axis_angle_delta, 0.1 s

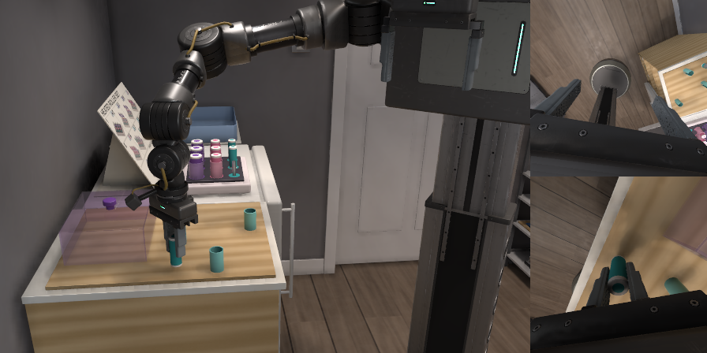R 506 -489 66, 0 0 -100, -21 -98 0, 24. L 458 -7 479, 0 0 -100, 0 -100 0, 110. Base. Camera 1235 196 622, -79 -49 -37, -53 85 0

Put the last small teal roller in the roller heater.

right position: -0.2 0.0 5.6; rotation: 0.33 0.93 0.16 0.2; gripper: 0.1
left position: -0.1 0.0 0.0; rotation: -0.49 -0.87 0.07 0.1
base: 0.0 0.0 0.0
